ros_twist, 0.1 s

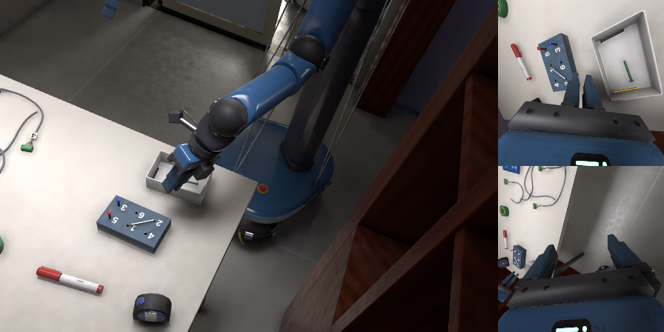R 612 -19 202, 41 28 -87, -10 -93 -35, 94. L 534 487 92, 46 1 -89, -81 -40 -42, 12. Camera 655 1027 884, -30 -55 -78, -95 28 17

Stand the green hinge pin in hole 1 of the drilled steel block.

right_twist: {linear: {x: 0.000, y: 0.000, z: 0.000}, angular: {x: 0.00, y: 0.00, z: 0.00}}
right_gripper: {position: 0.094}
left_twist: {linear: {x: -0.067, y: -0.062, z: -0.008}, angular: {x: 0.70, y: 0.12, z: -1.82}}
left_gripper: {position: 0.012}
